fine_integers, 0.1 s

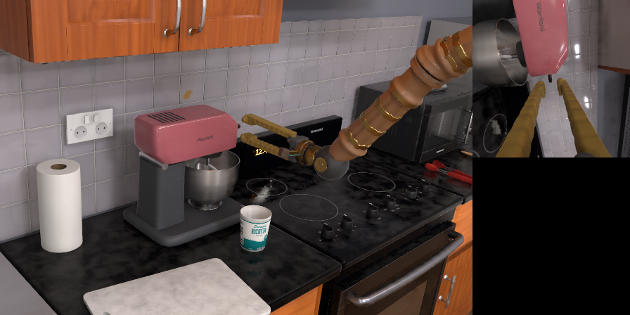R 913 52 289, 100 -1 0, 0 0 100, 35. Camera -183 1186 806, 66 -66 -36, -68 -73 8
91342,5152,28902,12071,12020,12043,3542

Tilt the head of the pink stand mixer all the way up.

94393,5144,28968,12071,12021,12042,1641
